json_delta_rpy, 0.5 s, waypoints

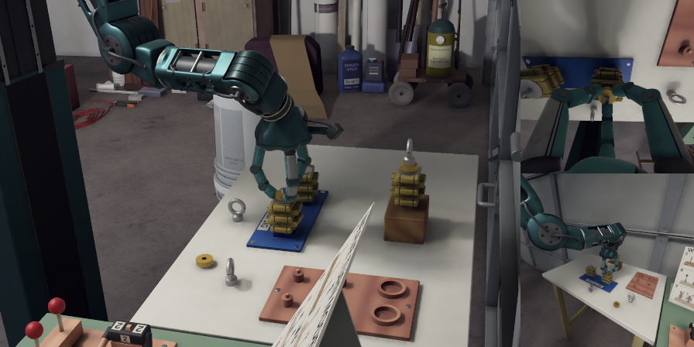R 523 19 90, 0 0 -100, -28 -96 0, 20, tips 0 -17 151, 14 8 150, -19 11 152. Base. Camera 1071 -977 647, -47 78 -42, 87 49 -5

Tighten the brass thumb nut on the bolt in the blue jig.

{"arm": {"position": {"x": 1.1, "y": -0.2, "z": 0.0}, "rotation": {"roll": -0.1, "pitch": 0.1, "yaw": -21.1}, "grip": 0.12, "thumb": {"thumb_x": -1.0, "thumb_y": 26.0, "thumb_z": -16.0}, "index": {"index_x": -33.0, "index_y": -14.0, "index_z": -24.0}, "middle": {"middle_x": 39.0, "middle_y": -24.0, "middle_z": -34.0}}, "base": {"forward": 0.1, "left": 0.0, "turn_left": 0.0}}
